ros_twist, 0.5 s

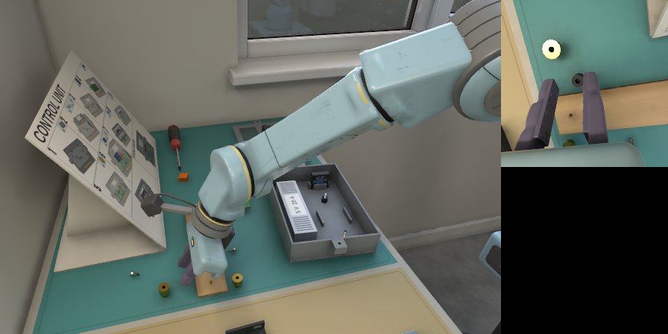R 743 -173 36, 50 0 -87, 0 -100 -1, 27. Base. Camera 739 226 495, -21 -80 -57, -97 25 1

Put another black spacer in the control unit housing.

twist: {linear: {x: 0.004, y: 0.003, z: -0.026}, angular: {x: 0.00, y: 0.00, z: 0.00}}
gripper: {position: 0.027}
cmd_vel: {linear: {x: 0.000, y: 0.000}, angular: {z: 0.000}}
